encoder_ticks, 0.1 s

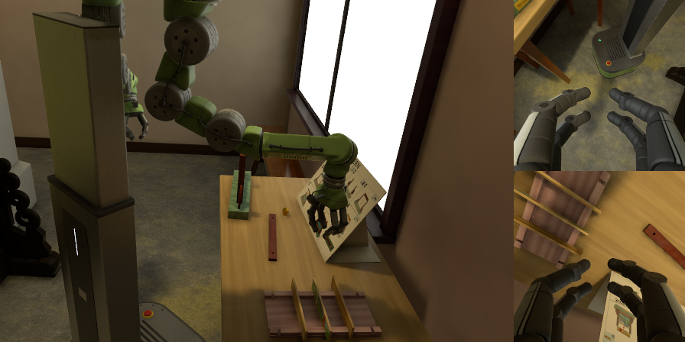R joints 56 -21 75 39 143 114 8, 307 -532 187, 0 0 -100, 20 98 0, 22, tips 18 -19 147, 18 19 147, -18 19 147, -18 -19 147. L joints 51 16 34 33 130 149 50, 352 464 157, -17 -49 -85, -94 34 -1, 24, tips 19 20 146, 18 -20 147, -18 -20 146, -18 20 147. Torso joints 846. Base. Camera -624 -1000 842, 71 56 -43, 65 -75 8
2688,1808,2905,2494,3670,3349,2134,22,18,-19,147,18,19,147,-18,19,147,-18,-19,147,2629,2235,2437,2424,3527,3742,2613,24,19,20,146,18,-20,147,-18,-20,146,-18,20,147,846,0,0,2048

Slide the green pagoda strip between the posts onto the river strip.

2731,1825,2887,2464,3690,3300,1945,22,18,-19,147,18,19,147,-18,19,147,-18,-19,146,2629,2235,2437,2424,3528,3742,2613,24,19,19,147,18,-20,147,-18,-19,146,-18,20,147,846,0,0,2048
